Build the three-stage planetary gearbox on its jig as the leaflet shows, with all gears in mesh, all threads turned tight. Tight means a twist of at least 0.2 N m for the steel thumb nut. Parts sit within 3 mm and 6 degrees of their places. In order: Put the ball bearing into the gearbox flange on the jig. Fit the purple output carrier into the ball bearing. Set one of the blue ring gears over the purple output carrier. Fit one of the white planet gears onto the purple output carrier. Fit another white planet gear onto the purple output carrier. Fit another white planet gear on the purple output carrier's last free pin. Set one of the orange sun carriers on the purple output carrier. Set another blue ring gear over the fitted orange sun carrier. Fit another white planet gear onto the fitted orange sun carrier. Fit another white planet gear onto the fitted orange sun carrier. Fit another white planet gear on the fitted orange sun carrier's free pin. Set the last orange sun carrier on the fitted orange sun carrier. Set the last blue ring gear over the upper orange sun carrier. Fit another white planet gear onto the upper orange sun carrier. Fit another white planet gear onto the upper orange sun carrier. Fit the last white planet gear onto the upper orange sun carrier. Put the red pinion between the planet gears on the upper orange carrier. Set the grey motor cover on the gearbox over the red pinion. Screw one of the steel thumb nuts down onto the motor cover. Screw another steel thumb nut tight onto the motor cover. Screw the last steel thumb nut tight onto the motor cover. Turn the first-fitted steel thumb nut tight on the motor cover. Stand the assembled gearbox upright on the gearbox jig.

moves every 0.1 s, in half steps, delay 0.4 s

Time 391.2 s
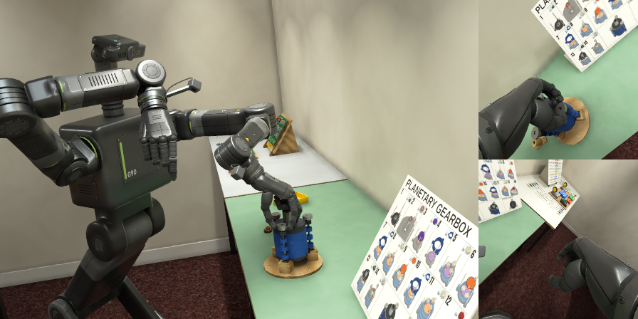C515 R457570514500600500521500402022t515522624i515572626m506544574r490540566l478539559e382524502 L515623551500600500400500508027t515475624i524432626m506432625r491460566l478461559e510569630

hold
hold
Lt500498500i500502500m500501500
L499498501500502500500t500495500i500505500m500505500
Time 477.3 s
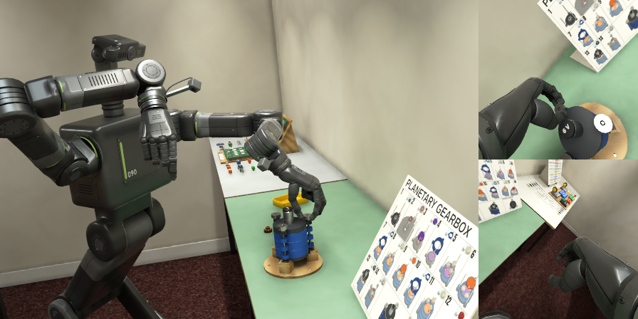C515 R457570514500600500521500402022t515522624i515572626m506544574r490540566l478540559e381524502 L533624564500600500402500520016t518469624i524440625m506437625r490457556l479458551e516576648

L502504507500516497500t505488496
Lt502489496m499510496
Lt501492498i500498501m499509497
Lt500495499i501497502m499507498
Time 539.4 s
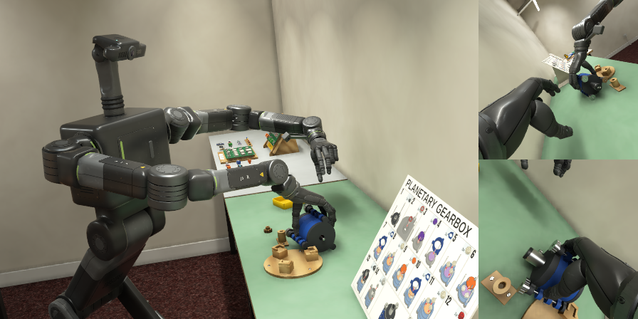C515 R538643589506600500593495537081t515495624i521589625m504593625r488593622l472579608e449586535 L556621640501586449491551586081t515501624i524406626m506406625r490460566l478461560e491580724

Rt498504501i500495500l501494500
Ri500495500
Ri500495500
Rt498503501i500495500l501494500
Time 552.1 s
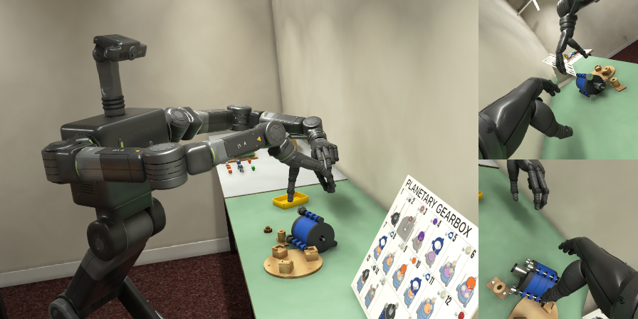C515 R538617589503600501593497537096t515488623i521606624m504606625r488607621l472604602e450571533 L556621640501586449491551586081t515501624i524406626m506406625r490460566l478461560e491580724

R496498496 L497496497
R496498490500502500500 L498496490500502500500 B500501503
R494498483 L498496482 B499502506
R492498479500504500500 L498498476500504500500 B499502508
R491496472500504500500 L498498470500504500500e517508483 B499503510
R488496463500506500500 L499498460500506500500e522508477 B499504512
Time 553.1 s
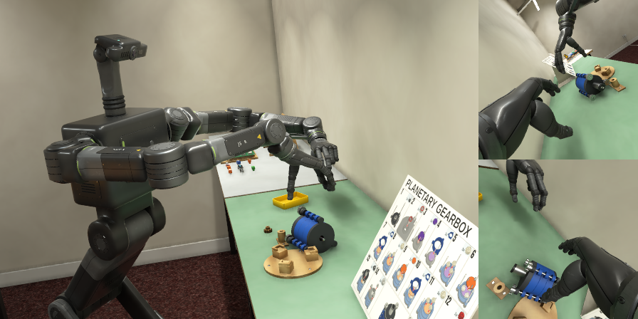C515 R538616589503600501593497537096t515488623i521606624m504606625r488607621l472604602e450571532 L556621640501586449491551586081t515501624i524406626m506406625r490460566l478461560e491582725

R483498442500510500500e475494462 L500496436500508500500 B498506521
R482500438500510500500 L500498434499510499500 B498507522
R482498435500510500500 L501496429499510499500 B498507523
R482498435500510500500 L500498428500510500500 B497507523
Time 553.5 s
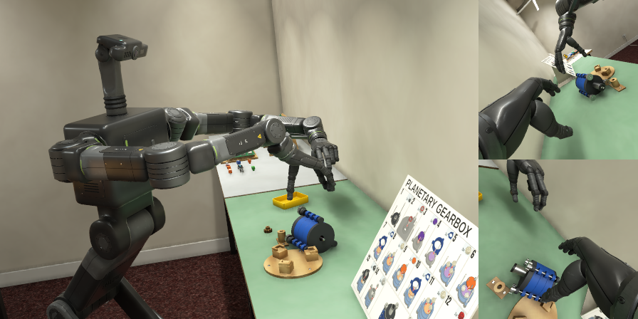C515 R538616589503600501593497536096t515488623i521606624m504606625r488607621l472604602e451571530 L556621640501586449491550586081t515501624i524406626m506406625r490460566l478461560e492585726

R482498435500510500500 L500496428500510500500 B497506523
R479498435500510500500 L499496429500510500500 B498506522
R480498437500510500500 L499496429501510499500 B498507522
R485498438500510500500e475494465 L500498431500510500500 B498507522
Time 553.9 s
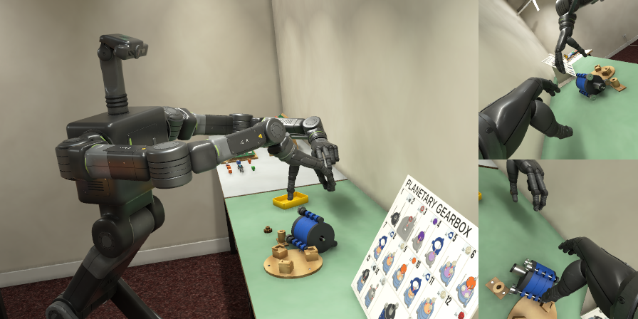C515 R538616589503600501593497536096t515488623i521606624m504606625r488607621l472604602e453570528 L556621640501586449492551586081t515501624i524406626m506406625r490460566l478461560e492588726

R485496444500510500500 L502498438500510500500e529502456 B498506521
R485496447500508500500 L500498442499508499500 B498505519
R485496449500508500500 L500494445500508497500 B498505517
R485498455500506500500 L498498451500506500500 B498505515
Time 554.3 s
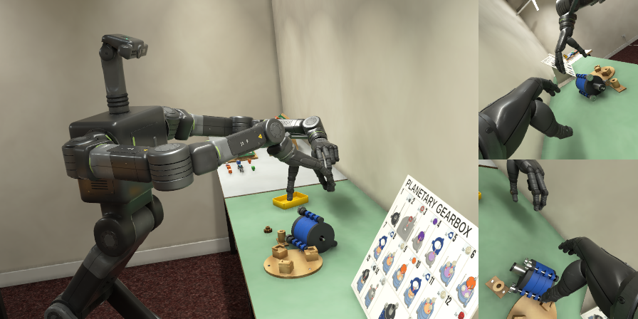C515 R538616588503600501593497536096t515488623i521606624m504606625r488607621l472604602e454571526 L556621639501586450492550586081t515501624i524406626m506406625r490460566l478461560e492591726

R488498461500506500500 L499496458500506500500 B498504514
R489498468500506500500 L499498466500504500500 B499503512
R490498473 L498496470500504500500 B499503509
R492498479 L498496476 B499502506
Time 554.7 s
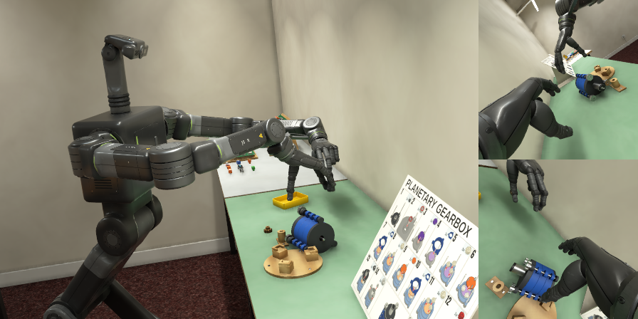C515 R538616588503600501593497536096t515488623i521606624m504606625r488607621l472604602e455570525 L556621639501586449492551586081t515501624i524406626m506406625r490460566l478461560e492592725

R495498487500502500500 L498498484501502499500 B500501504
hold
hold
hold
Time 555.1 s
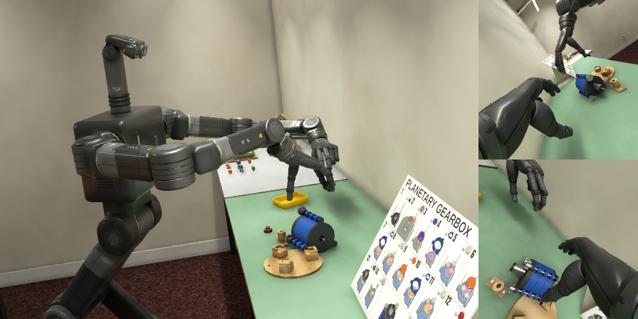C515 R537616588503600501593497536096t515488623i521606624m504606625r488607621l472604602e455570524 L556621639500586449492551586081t515501624i524406626m506406625r490460566l478461560e491593724

hold
hold
hold
hold
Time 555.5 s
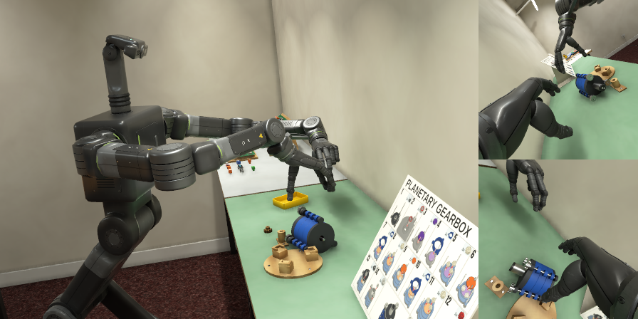C515 R538616587503600501593497535096t515488623i521606624m504606625r488607621l472604602e455570524 L556621638501586449492550586081t515501624i524406626m506406625r490460566l478461560e491593724

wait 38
Rl500499501
hold
Ri501500500m501500500r500487502l500496502
Ri502500500r500457494l501476506
Rm502500500r502437467l506445493
Rr502449450l507440466
Ri501500500r502476456l504462455
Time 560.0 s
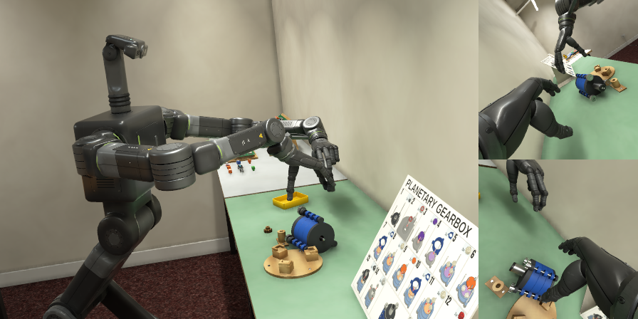C515 R538616587503600501593497535096t515488623i521606624m504606625r488607621l472604603e455570524 L556621638501586449492550586081t515501624i524406626m506406625r490460566l478461560e491593724

Rl501490464
Rl500501486
Rr501500498l501500498
R496498502499500499500t500510501i500492501m500496500r500501496l501500498
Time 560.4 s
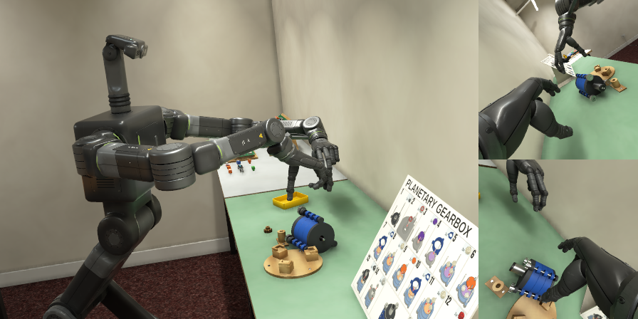C515 R538616587503600501593497535096t515488623i523606624m506606625r490541583l478541586e455570524 L556621638501586449492550586081t515501624i524406626m506406625r490460566l478461560e491593724

R493498510494500497500t500515501i500486501m500490500r500501496
R490498519489500495500t500517501i500485501m500488500
R486500526483498492500t500514500i500487500m500488500l500500499
R485502530480498492500t499514500i500487500m500488500
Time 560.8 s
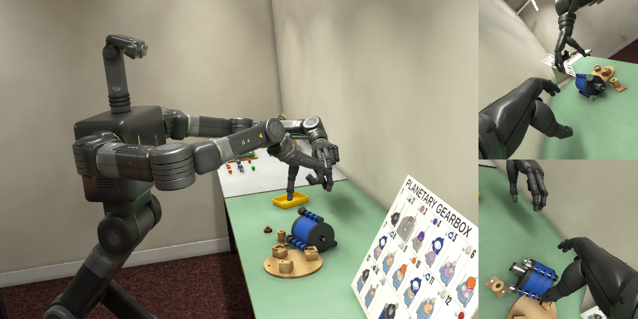C515 R538616587503600501593497535096t515488623i524605624m506606625r490539570l479538563e455570524 L556621638501586449492550586081t515501624i524406626m506406625r490460566l478461560e491593724

R482504533477498492500t499506500i500488500m500488500
R480506536477498492500t500506500i500495500m500488500
R478510537477498489500t500501500m501500500
R477514539474498489500t501515498i499494499m500496499r500500498l500500498
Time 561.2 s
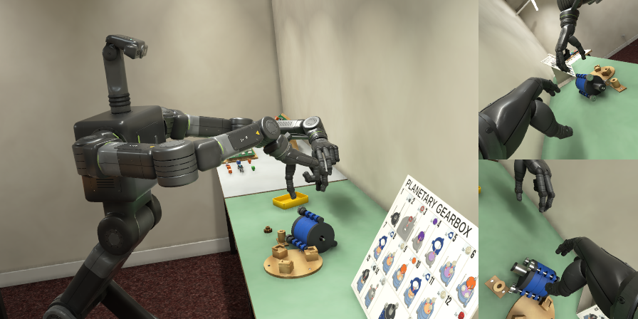C515 R536616590506600494593496536071t516506624i524589625m506594625r490540566l479539560e457569526 L556621638501586449492550586081t515501624i524406626m506406625r490460566l478461560e491593724

R477516541471498489500t500501500i500498500m500497500r500500499l501500500
R478520540471498489500t501508500i500495500m500493500l500500499
R478524537471498489500t500495501i501502501m500497501r500500501l500500501e529494556
R478526534471498489500i500501500
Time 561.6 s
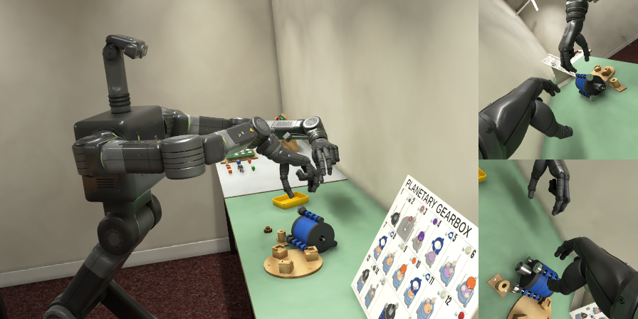C515 R533618598513596476592497538052t515514624i524579625m506583625r490540566l479539560e461567532 L556621638501586449492550586081t515501624i524406626m506406625r490460566l478461560e491593724

R478528532470498488500
R481530526471498486500
R483532523471496486500
R486532517473496488500
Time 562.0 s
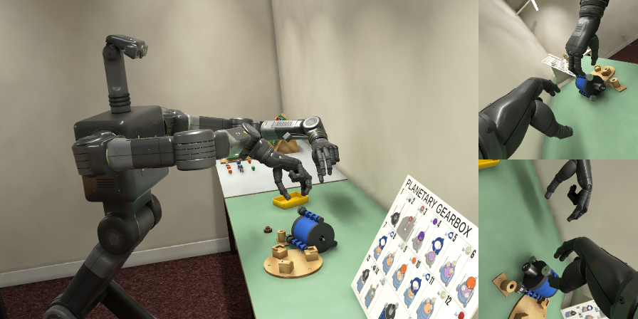C515 R529623605521588458592498540042t515520624i524576625m506577625r490540566l478539559e467566541 L556621639501586449492550586081t515501624i524406626m506406625r490460566l478461560e492593724

R488532513473498491500
R492532509474498489500
R494530503479498491500
R497530497484500493500e505512527
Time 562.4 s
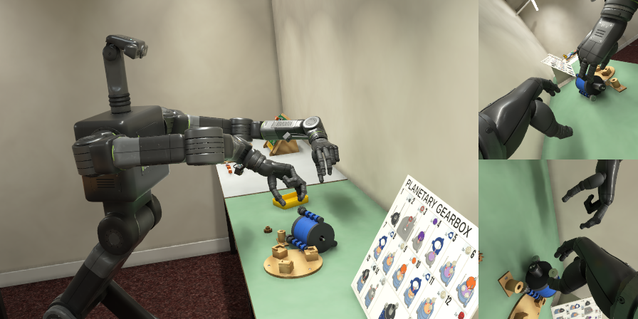C515 R526629610529576441591498542046t515517624i523577625m506577626r490540566l478539560e472567553 L556621638501586449492550586081t515501624i524406626m506406625r490460566l478461560e492593724

R500528492
R501524490
R501520487
R501516487
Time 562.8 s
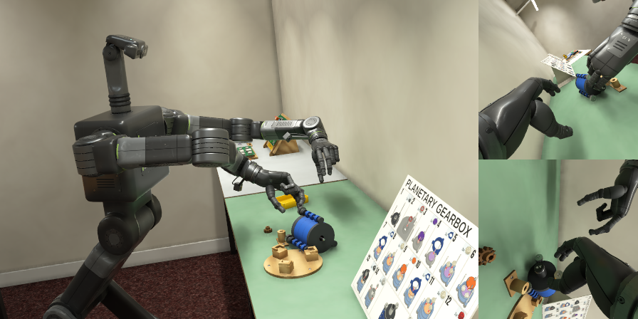C515 R525635611534563430590500543046t515517624i523577625m506577626r490540566l478539560e475571562 L556621639501586449492550586081t515501624i524406626m506406625r490460566l478461560e492593724

R501508493
hold
hold
hold
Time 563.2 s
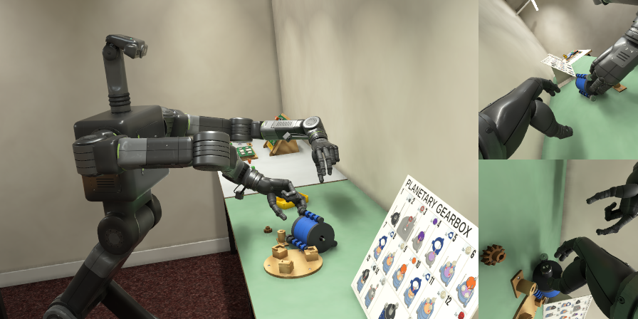C515 R526640609534561429590500543046t515517624i523577625m506577626r490540566l478539560e475573564 L556621638501586449492550586081t515501624i524406626m506406625r490460566l478461560e492593724

R503502491
R507508484
R509512479501500501500
R508512480
R505512480
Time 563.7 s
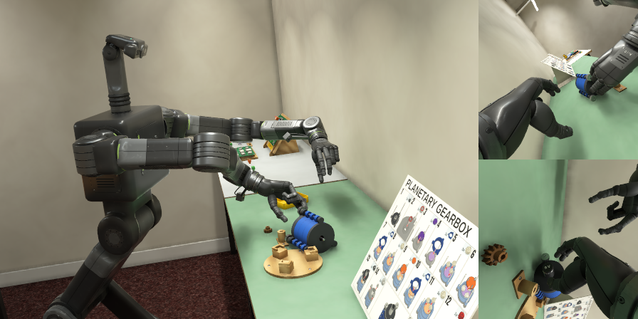C515 R526641609534561429590500543046t515517624i523577625m506577626r490540566l478539560e475574563 L556621638501586449492550586081t515501624i524406626m506406625r490460566l478461560e491593724

R504512484e497516489
R503508489e495522487
R501506490e495522487
R501502490
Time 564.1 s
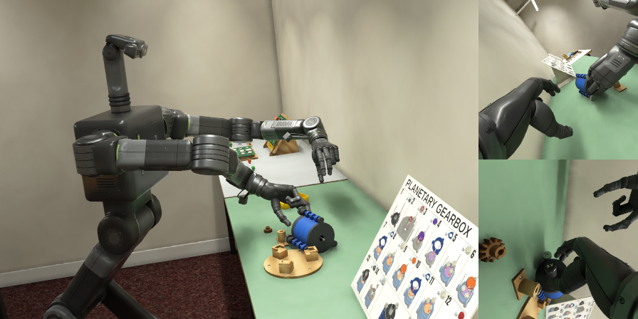C515 R528644605534562429590500543046t515517624i523577625m506577626r490540566l478539560e474575561 L556621638501586449492550586081t515501624i524406626m506406625r490460566l478461560e491593724

R501502493
R501500496
hold
hold
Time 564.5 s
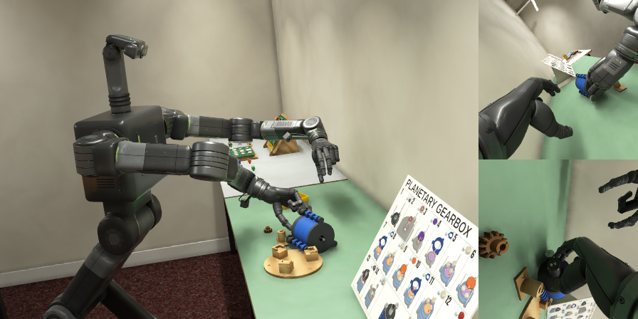C515 R529646603534562429590500543046t515517624i523577625m506577626r490540566l478539560e473579558 L556621638501586449492550586081t515501624i524406626m506406625r490460566l478461560e492593724

hold
Rt500505500i500496500m500494500
hold
Rt500505500i500496500m500494499
Rt500504500i500496500m500494499
Rt500504500i500496500m500495500
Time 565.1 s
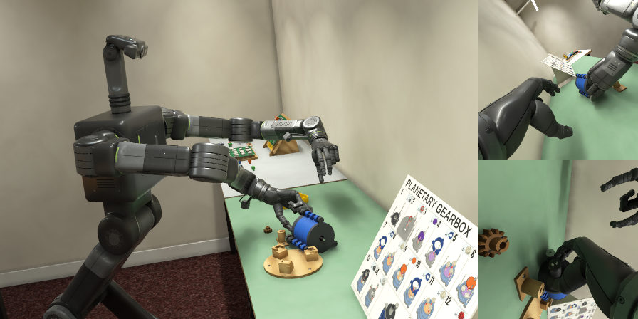C515 R530646603534562429590500543046t515517624i523577625m506577626r490540566l478539560e473579558 L556621638501586449492550586081t515501624i524406626m506406625r490460566l478461560e492593724

Rt500504500i500496500m500496500
Rt500504500i500496500m500496500
Rt500504500i500496500m500495500
Rt500504500i500496500
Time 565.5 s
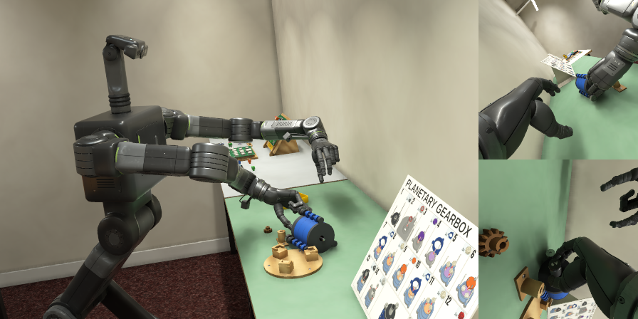C515 R530646603534562429590500543034t515522624i523572625m506570625r490540566l478539560e473579558 L556621638501586449492550586081t515501624i524406626m506406625r490460566l478461560e492593724

Rt500505500i500496500m500495500
Rt500505500i500496500m500495500
Rt500506500i500495500m500495500
Rt500507500i500495500m500494500
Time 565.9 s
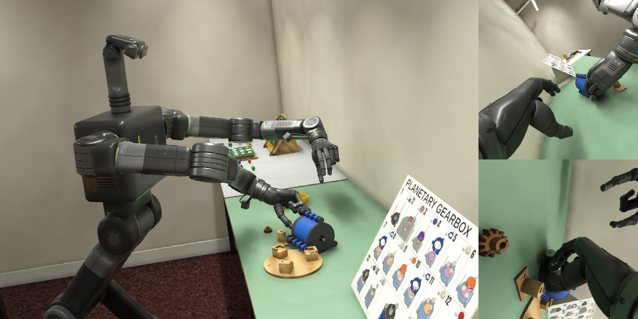C515 R530646603534562429590500543025t515526624i523567625m506565625r490540566l478539560e473579558 L556621638501586449492550586081t515501624i524406626m506406625r490460566l478461560e492593724

R497502494t500508499i500494499m500494499
Rt500503499i500493499m500499499
Ri500493500
hold
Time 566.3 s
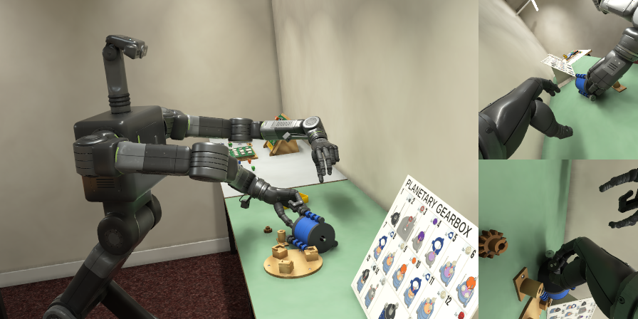C515 R530646603534562429590500543021t515527625i524564626m506561626r490540566l478539560e473579558 L556621639501586449492550586081t515501624i524406626m506406625r490460566l478461560e492593724

Ri499492499
Rt502511497i498491497m500496498
Rt503527491i495483493m500488494r500500498l501500498
Rt505539482i494480490m499480490r500500497
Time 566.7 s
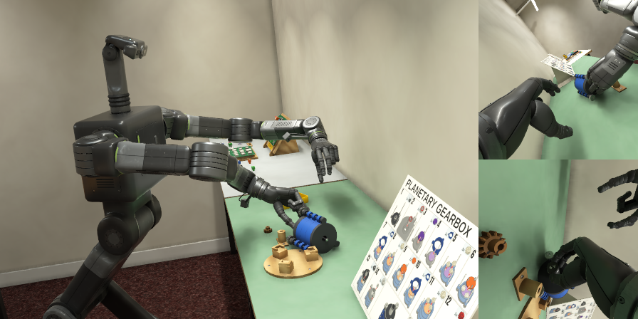C515 R530645604535562429590500544019t514526625i525560626m506560625r490540566l478539560e473579558 L556621639501586449492550586081t515501624i524406626m506406625r490460566l478461560e492593724

Rt505537480i494478489m499478488l501501497
Rt504523487i496488493m501479490r500500497
Rt503507497i497494498m501491497r500500497l501501497
Rt501499503i498494498m500496501r500500497
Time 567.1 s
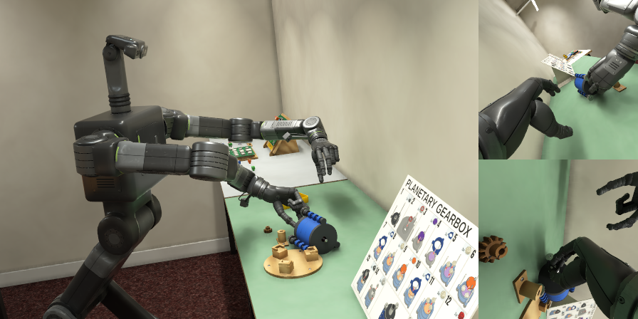C515 R529645605535562430590499545009t515535623i525556626m506562625r490540566l478539559e473579558 L556621639501586449492551586081t515501624i524406626m506406625r490460566l478461560e492593724

Rt497467518i501511506m501516511r500500499l501500500
Rt498475516i503511506m501511509r500500505l500499504
Rm502509507
Rt501492504m503500502
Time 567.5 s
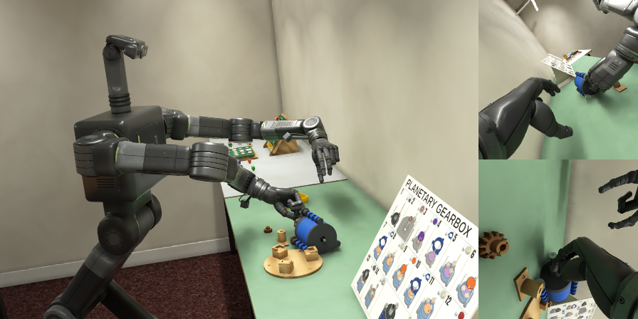C515 R530646603534562429590500544000t518569607i522541619m505541614r490540562l479540556e473579558 L556621638501586450492550586081t515501624i524406626m506406625r490460566l478461560e492593723

Rt501503499i499497499m501499499
Rt503522490i496488495m499491494r500501498l500500498
Rt505535479i494481491m498484490r500500497
R497498503t506536475i494481490m498483489r500500498
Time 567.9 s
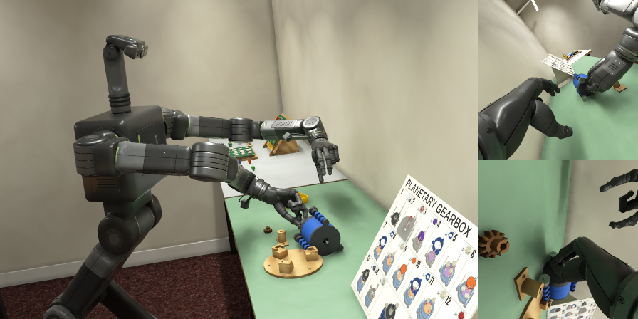C515 R530646603534562429590500543000t514545623i524551625m505553625r490540565l479539558e473579557 L556621639501586449492551586081t515501624i524406626m506406625r490460566l478461560e492593724

R495488509506502503500t504527482i497486493m499488493
R490474516511504505500t501506494i500499498m499499498r500500501l500500501
R488454519520506508500t499486501i504511501m499509502r500500502l500500502
R488438519523508511500t499481502i505511502m499512504
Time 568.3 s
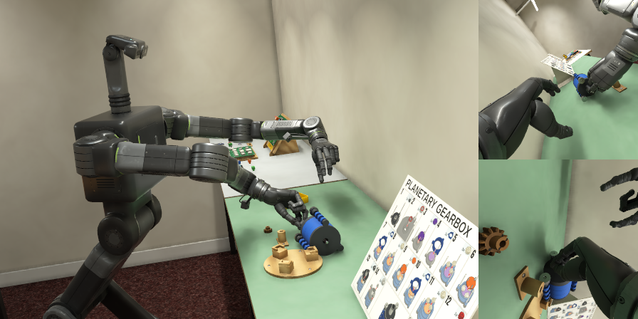C515 R530646602534562429590500543000t515550622i523549625m505551623r490540564l479539558e473579557 L556621638501586449492550586081t515501624i524406626m506406625r490460566l478461560e492593724

R492424511526508511500i503510502m499511504r500500502e495462476
R494418506527508512500i501505501l500500501e494458475
R497438500521506509500t500497501m500501500
R497470500t501500501i499499500
